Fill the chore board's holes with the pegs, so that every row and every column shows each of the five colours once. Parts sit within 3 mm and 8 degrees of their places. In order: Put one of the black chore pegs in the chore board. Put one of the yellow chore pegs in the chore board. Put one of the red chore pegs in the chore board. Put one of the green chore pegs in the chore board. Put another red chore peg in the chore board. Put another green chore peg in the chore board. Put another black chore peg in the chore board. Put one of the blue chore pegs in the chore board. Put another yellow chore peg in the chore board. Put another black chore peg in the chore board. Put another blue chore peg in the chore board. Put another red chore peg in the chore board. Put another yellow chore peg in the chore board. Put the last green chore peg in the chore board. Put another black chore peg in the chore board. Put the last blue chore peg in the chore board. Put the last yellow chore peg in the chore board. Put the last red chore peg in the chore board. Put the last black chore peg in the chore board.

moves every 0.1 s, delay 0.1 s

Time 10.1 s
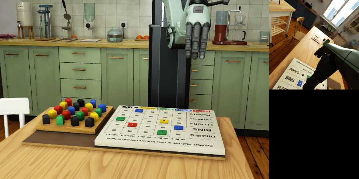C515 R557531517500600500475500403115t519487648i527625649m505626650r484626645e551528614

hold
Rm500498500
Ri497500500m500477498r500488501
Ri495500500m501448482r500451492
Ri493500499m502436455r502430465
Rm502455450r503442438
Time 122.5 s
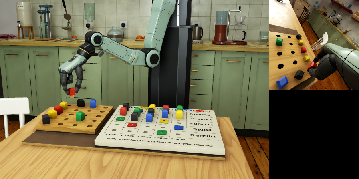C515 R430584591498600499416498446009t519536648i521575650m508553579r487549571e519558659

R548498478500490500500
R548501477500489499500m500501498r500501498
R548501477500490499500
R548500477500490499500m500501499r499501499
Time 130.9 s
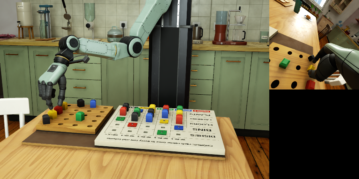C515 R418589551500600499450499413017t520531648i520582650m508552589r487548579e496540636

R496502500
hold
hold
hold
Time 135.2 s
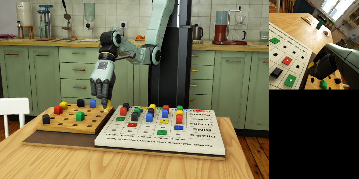C515 R475583535499600499477499403010t519536649i521574650m508554576r487552567e520551637

R516523496
R504518499
R499510500
hold
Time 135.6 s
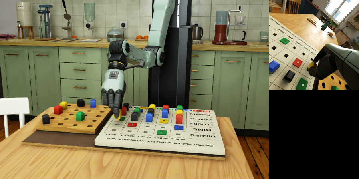C515 R483593533500600499481499402010t519536649i521574650m508554576r487552567e524553639

R500500500
R500501500
hold
hold
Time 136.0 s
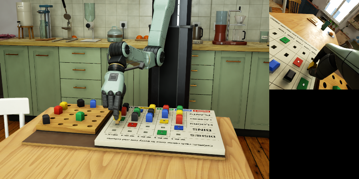C515 R483594533500600499481499402010t519536649i521574650m508554576r487552567e524553639

hold
hold
Rt503516495
R500501500
R500503500
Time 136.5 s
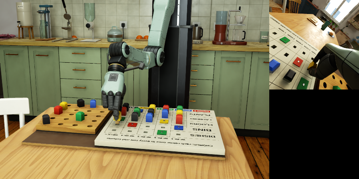C515 R483594533500600499481499402010t520536649i521574650m508554576r487552567e524553639

R500505500
R500505500
R500504500
R500504500
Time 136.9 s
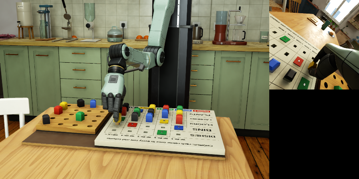C515 R483596533500600499481499402010t520536648i521575650m508554576r486552567e524553639

R500504500
R500505500
R500505500
R500504500
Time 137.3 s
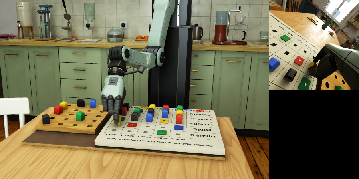C515 R483598533500600499481499402010t520536648i521575650m508554576r487552567e524553640

R500503500
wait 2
Rt501511497i502489497
Rt500504499i500496499
Rt500499500i500501500
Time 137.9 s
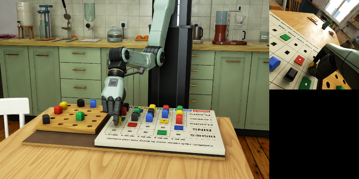C515 R483599533500600499481499402010t520536648i521574650m508554576r486552567e524553640

hold
Ri500501500
Rt500499500
Rt500497500i499503500
Rt500494500i499507500m500498503r500498503
Rt500496500i499506500m500499504r500497507
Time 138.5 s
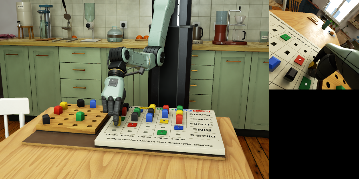C515 R483599533500600499481499402014t520533649i521577650m508554576r487552567e524553640

Rt500499500i500503500m500499509r500497508
R500499500m500501506r500498507
R500496500m500500504r500499505
R500491500m500500503r500500504
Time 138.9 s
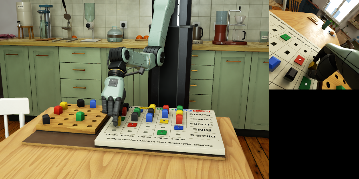C515 R483599533500600499481499402019t520530649i520583650m508553584r487548576e524553640

R500483500
R497477501500501501500m499500503
R484479505500502501500m499500503
R469485510500504500500
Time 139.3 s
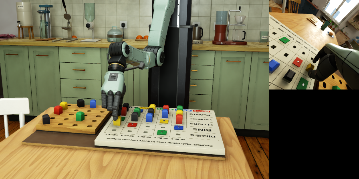C515 R483592533500600499481498402019t520530649i520583650m508553587r487548579e524553639

R461492513500505499500m500500502
R458497514500506500500
R457500514500506500500
R458500513500506500500
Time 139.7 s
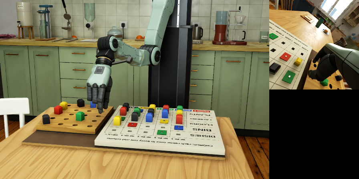C515 R467588539500600498473498404019t520530649i520583651m508552589r487548580e518551639

R460501513500505501500
R464503512500505501500
R474505509500504500500
R486507506
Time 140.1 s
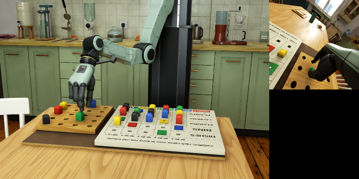C515 R449589544500600498466498406019t520530649i520583651m508552589r487548580e511549639

R495504502500501501500
R499501500
hold
R500500500
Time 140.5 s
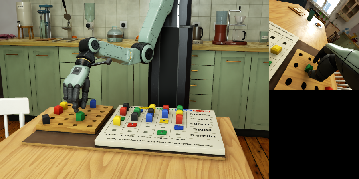C515 R445590546500600498464498407019t520530649i520583651m508552589r487548580e509549639

hold
hold
R500508500
R500516500
R500519500
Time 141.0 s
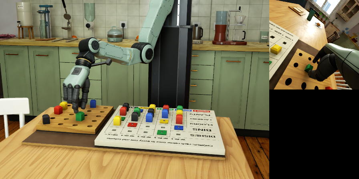C515 R445592546499600498464498407019t520530649i520583651m508552589r487548580e510549639

R500517500
R501511500
hold
hold
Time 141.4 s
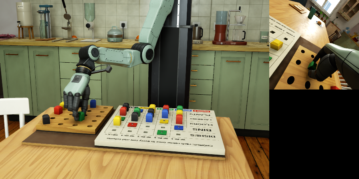C515 R445599546500600498464498407019t520530649i520583651m508552589r487548580e510549640

hold
Rt499503500i500495500
Rt499505500i500493500
Ri501493500
Rt500504500i501493500
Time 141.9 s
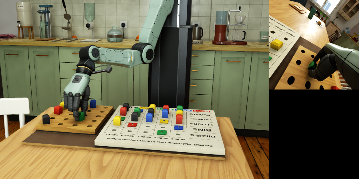C515 R445599546499600498464498407014t519532649i520579651m508552589r487548580e510549640

Rt501504500i501493500
Rt501503499i501495498
Rt501509497i501490496m500500497r500500497
Rt501515496i502486495m500500496r500500496
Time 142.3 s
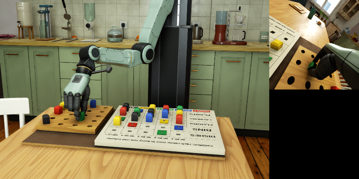C515 R445599546499600498464498407011t519534649i521574651m508553590r487548580e510549640

R500498500t502516496
R500493500i502486496m500500496r500500497
R500485500t502515496m500500496r500500497
R500476500m500500496r500500497
